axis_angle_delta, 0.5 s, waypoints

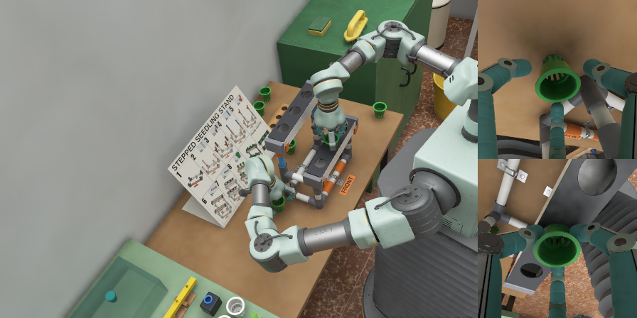R 434 27 217, -2 0 -100, -98 -21 1, 36, tips 0 -25 146, 21 12 146, -25 15 146. L 512 238 48, 3 -18 -98, 98 -19 7, 65, tips 0 41 147, 35 -20 147, -35 -21 146. Base. Camera -194 786 1329, 56 -36 -75, -70 -68 -20

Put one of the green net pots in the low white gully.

right position: 0.0 0.0 -0.4; rotation: -0.07 -1.00 -0.06 0.5; gripper: 2.2; thumb: 0.0 0.2 0.0; index: -0.3 -0.2 -0.1; middle: 0.3 -0.2 -0.1
left position: 0.0 0.0 -0.3; rotation: -0.65 -0.76 0.05 0.5; gripper: 5.7; thumb: 0.0 -0.5 0.0; index: -0.4 0.3 0.0; middle: 0.4 0.3 0.0
base: 0.0 0.0 0.0
